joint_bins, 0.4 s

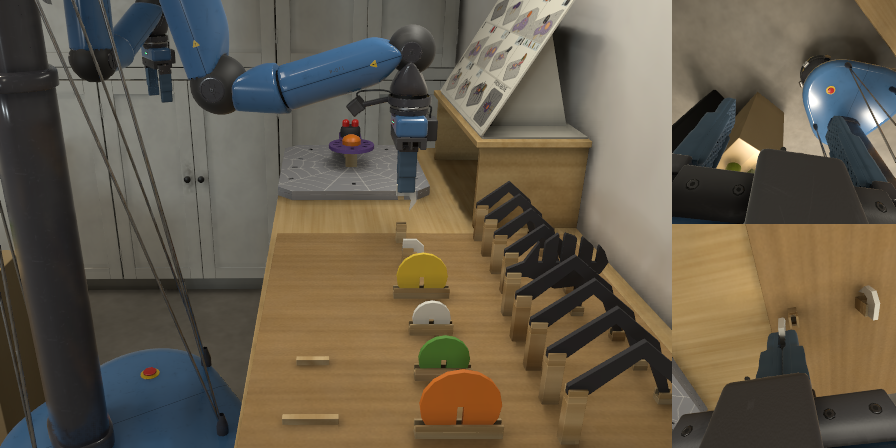R joints 40 8 100 0 -108 -8, 392 -473 111, 0 0 -100, -53 -85 0, 5. L joints 47 -10 123 0 -112 -47, 270 420 126, 0 1 -100, 0 -100 -1, 94. Torso joints 760. Base. Camera -279 -1286 470, 50 77 -38, 84 -54 1

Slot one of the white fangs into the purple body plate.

87 114 176 128 115 128 0 128 128 128 128 128 128 255 128 128 128 128
